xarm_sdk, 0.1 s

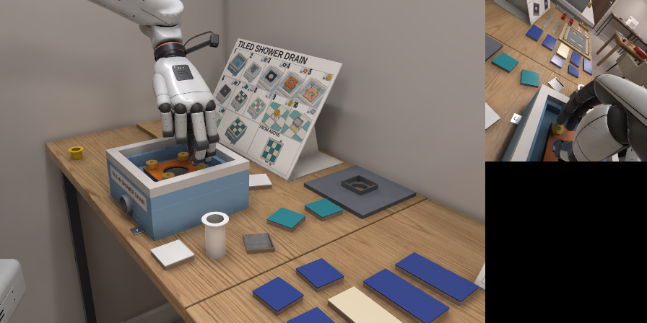R 402 -403 117, 1 0 -100, -92 -39 -1, 26, tips 21 43 176, 34 90 178, 9 90 177, -14 57 89, -31 56 82. Base. Camera -486 -464 492, 91 -4 -41, -3 -100 1
arm.set_servo_cartesian([401.7, -402.6, 117.2, -179.7, -0.3, -67.0])
arm.set_gripper_position(159)
arm.move_thumb(20.7, 43.1, 176.4)
arm.move_index(33.8, 89.6, 177.9)
arm.move_middle(9.1, 90.3, 177.4)
arm.move_ring(-14.0, 56.9, 88.8)
arm.move_little(-31.0, 56.3, 81.8)
base.move(0.0, 0.0, 0.0)

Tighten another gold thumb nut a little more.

arm.set_servo_cartesian([391.5, -410.7, 107.6, -180.0, -0.2, -72.1])
arm.set_gripper_position(157)
arm.move_thumb(20.4, 43.7, 175.9)
arm.move_index(33.8, 89.8, 177.9)
arm.move_middle(9.1, 90.4, 177.4)
arm.move_ring(-13.9, 57.0, 91.8)
arm.move_little(-30.6, 56.0, 83.9)
